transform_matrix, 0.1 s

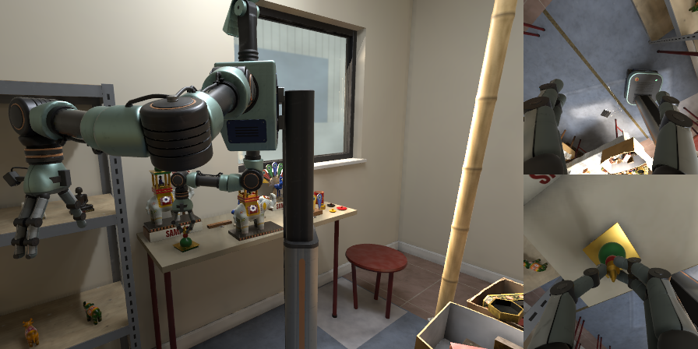R 393 -244 86, 0 -1 -100, -97 -24 0, 9, tips 0 -13 145, 12 12 146, -12 14 147. L 406 449 338, 1 -1 -100, 0 -100 1, 126, tips 0 75 145, 12 -74 147, -12 -74 147. Base. Camera -54 976 550, 7 -98 -17, -100 -7 -2
right matrix: 0.244 -0.970 -0.002 0.393 -0.970 -0.244 -0.006 -0.244 0.005 0.003 -1.000 0.086; gripper: 0.009; thumb: 0.000 -0.013 0.145; index: 0.012 0.012 0.146; middle: -0.012 0.014 0.147
left matrix: 1.000 0.002 0.008 0.406 0.002 -1.000 -0.006 0.449 0.008 0.006 -1.000 0.338; gripper: 0.126; thumb: 0.000 0.075 0.145; index: 0.012 -0.074 0.147; middle: -0.012 -0.074 0.147
base: 0.000 0.000 0.000

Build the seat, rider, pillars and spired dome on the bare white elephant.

right matrix: 0.250 -0.968 -0.001 0.393 -0.968 -0.250 -0.005 -0.244 0.004 0.003 -1.000 0.088; gripper: 0.000; thumb: 0.000 -0.011 0.144; middle: -0.012 0.012 0.146
